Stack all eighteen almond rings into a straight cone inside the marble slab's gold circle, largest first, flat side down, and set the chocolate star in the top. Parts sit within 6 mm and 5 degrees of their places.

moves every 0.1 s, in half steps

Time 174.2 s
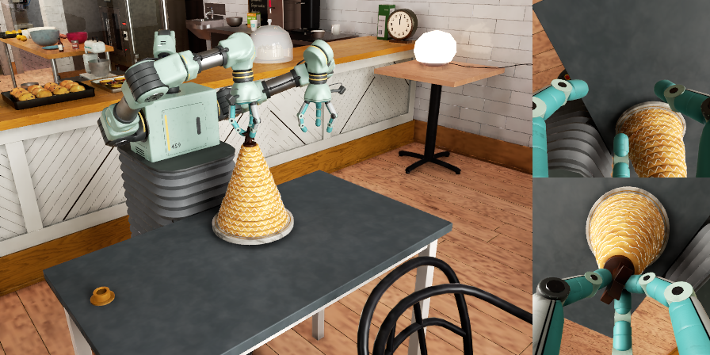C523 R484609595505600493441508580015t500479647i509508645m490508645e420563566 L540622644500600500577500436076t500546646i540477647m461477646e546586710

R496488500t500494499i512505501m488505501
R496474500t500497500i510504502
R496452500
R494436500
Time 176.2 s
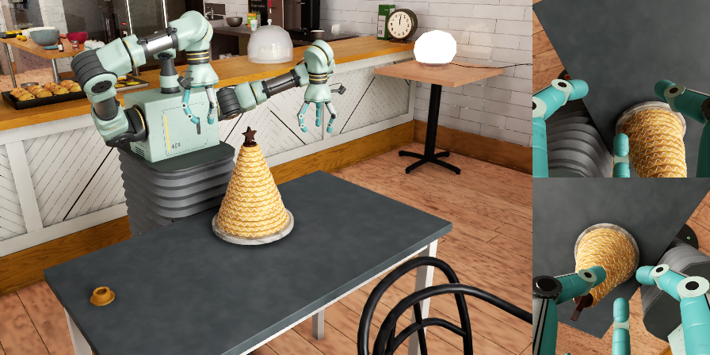C523 R455593579505600493441508580036t500473647i522513647m478513646e389555559 L540622644500600500577500436076t500546646i540477647m461477646e547586710

hold
hold
hold
hold
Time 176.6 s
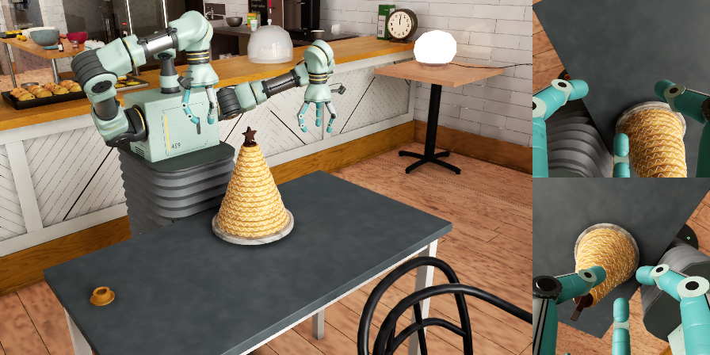C523 R455593579505600493441508580036t500473647i522513647m478513646e389555559 L540622644500600500577500436076t500546646i540477647m461477646e547586710

done
